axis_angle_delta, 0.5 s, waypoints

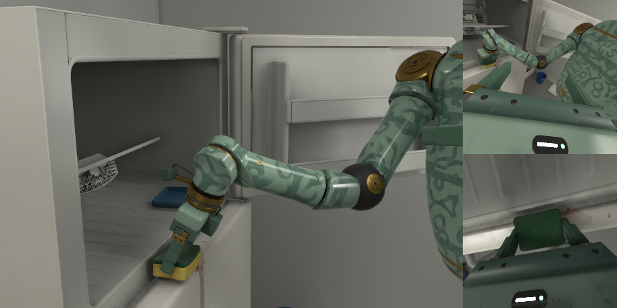R 593 -310 -6, 29 -31 -91, -71 -71 2, 81. L 384 116 277, -28 -94 -19, -96 27 4, 110. Camera 880 424 365, -47 -85 -22, -88 48 0

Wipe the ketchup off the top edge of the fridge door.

right position: -1.7 -2.1 -0.3; rotation: 0.37 -0.84 0.40 0.4; gripper: 8.0
left position: 0.0 0.0 0.0
